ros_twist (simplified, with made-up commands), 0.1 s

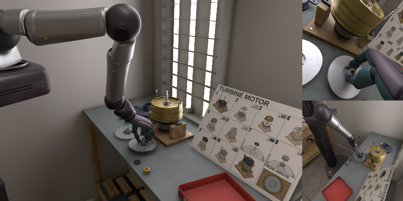R 473 -162 40, 0 1 -100, 84 -54 0, 14, tips 16 31 124, 24 59 126, 7 61 125, -10 43 56, -22 42 51. Base. Camera -192 -754 572, 72 59 -37, 63 -78 -1

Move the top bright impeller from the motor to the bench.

twist: {linear: {x: -0.001, y: -0.001, z: -0.006}, angular: {x: 0.00, y: 0.00, z: 0.00}}
gripper: {position: 0.000}
thumb: {thumb_x: 0.000, thumb_y: 0.000, thumb_z: 0.000}
index: {index_x: 0.000, index_y: 0.000, index_z: 0.000}
middle: {middle_x: 0.000, middle_y: 0.000, middle_z: 0.000}
ring: {ring_x: 0.000, ring_y: 0.000, ring_z: 0.000}
little: {little_x: 0.000, little_y: 0.000, little_z: 0.000}
cmd_vel: {linear: {x: 0.000, y: 0.000}, angular: {z: 0.00}}
